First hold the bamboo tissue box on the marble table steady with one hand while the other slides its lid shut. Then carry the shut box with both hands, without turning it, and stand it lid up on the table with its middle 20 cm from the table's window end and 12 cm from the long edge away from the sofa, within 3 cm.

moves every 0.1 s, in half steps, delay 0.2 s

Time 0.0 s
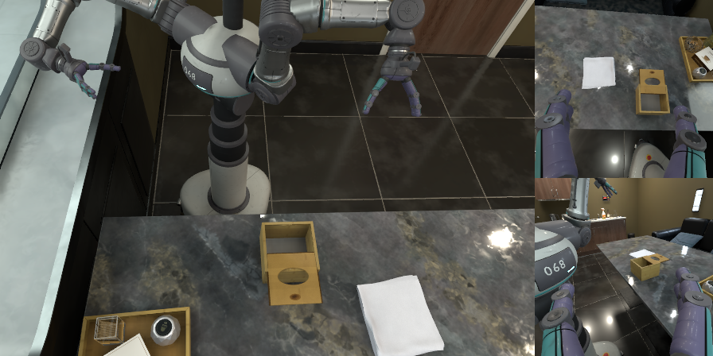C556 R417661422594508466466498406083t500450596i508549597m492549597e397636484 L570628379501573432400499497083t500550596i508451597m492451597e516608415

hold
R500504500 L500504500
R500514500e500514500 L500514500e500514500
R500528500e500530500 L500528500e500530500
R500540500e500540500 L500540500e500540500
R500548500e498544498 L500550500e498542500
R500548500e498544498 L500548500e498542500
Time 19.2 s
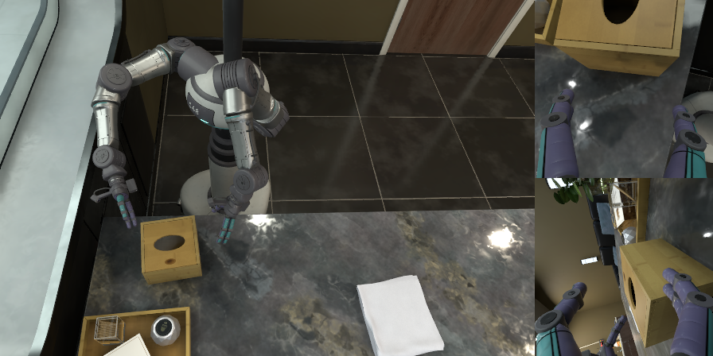C556 R432713360540524412495597524069t500460596i508540597m492541597e408687451 L488716360457587475473515595083t500549596i508452598m492451597e495645415

R500468518t500497500m500502500 L511466514
L504482507
Ri500501500
R500500500 L500500500
hold
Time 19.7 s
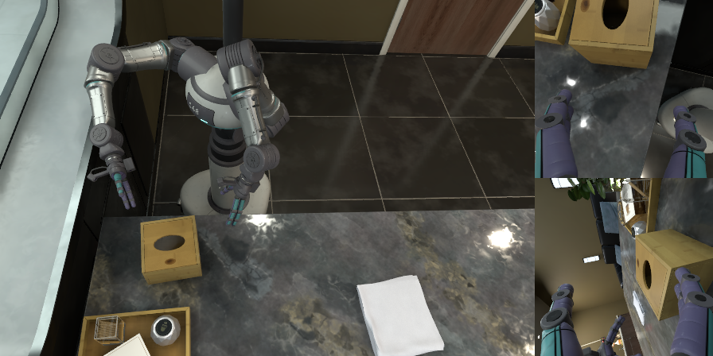C556 R431703367540524412495597524083t500449596i508549597m492549597e405679458 L492705366457587475473515595083t500550596i508451597m492451597e496642424

hold
hold
hold
hold
hold
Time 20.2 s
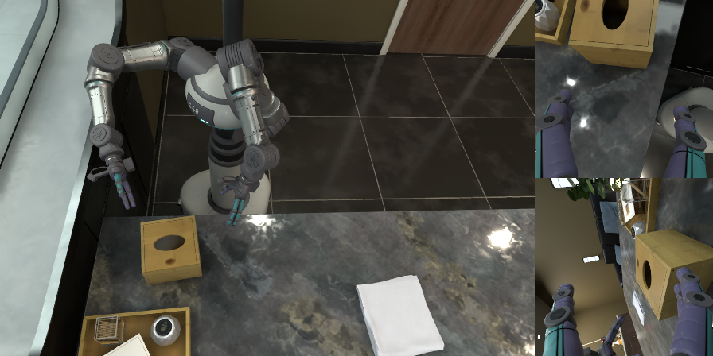C556 R431703367541524412495597524083t500450596i508550597m492549597e405679458 L492705366457587475473515595083t500550596i508451597m492451597e496642424

hold
hold
hold
hold
hold
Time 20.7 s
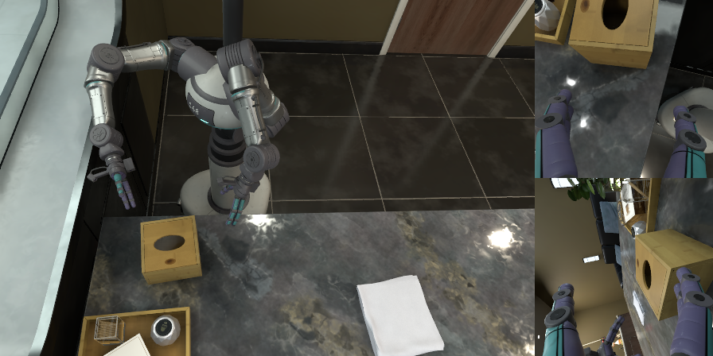C556 R431703367541524412495597524083t500450596i508549597m492549597e405679458 L492705366457587475473515595083t500550596i508451597m492451597e496642424

done
